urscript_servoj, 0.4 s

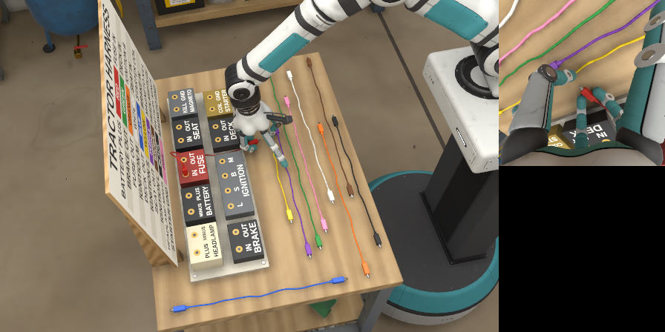R joints 8 48 90 -3 51 -12, 605 -87 18, -16 -2 -99, 98 10 -16, 39, tips 0 -28 147, 113 -37 129, 16 22 146, -17 21 146, -111 -36 131. Torso joints 745. Base. Camera 732 747 1171, -6 -55 -84, -98 18 -5
servoj([0.1391, 0.8345, 1.5701, -0.0576, 0.8894, -0.2064])
rq_move(192)
set_thumb([0.000, -0.028, 0.147])
set_index([0.113, -0.037, 0.129])
set_middle([0.016, 0.022, 0.146])
set_ring([-0.017, 0.021, 0.146])
set_little([-0.111, -0.036, 0.131])
set_torso([0.745])
set_base([0.000, 0.000, 0.0000])

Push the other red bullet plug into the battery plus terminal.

servoj([0.1412, 0.8428, 1.5597, -0.0520, 0.9004, -0.2133])
rq_move(202)
set_thumb([0.000, -0.023, 0.147])
set_middle([0.014, 0.019, 0.147])
set_ring([-0.014, 0.018, 0.147])
set_little([-0.113, -0.037, 0.129])
set_base([0.000, 0.000, 0.0001])
